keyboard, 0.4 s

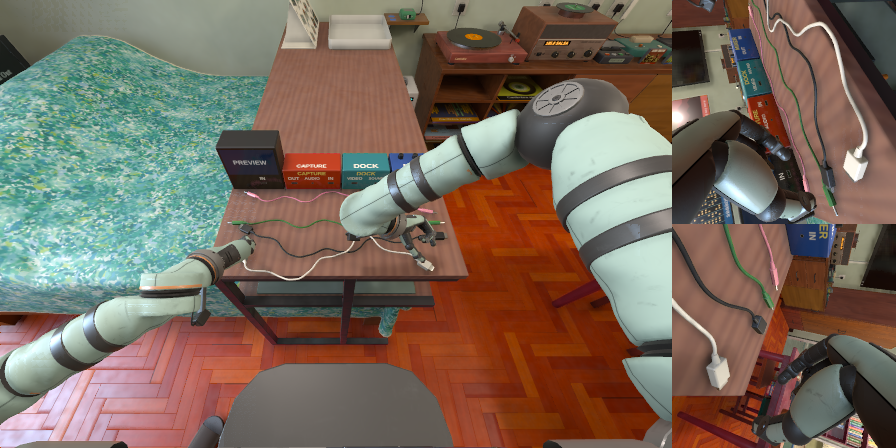R 202 490 288, 57 67 -47, 63 0 78, 24, tips 13 14 104, 13 64 105, 6 37 63. L -223 490 294, -40 67 62, -84 0 -54, 24, tips 13 -14 105, 13 -64 105, 5 -37 63. Base. Head 0 49. Camera 571, 0 81 59, 100 0 0

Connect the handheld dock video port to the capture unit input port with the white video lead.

R> d3 f20 w4 L> a3 f20 w5
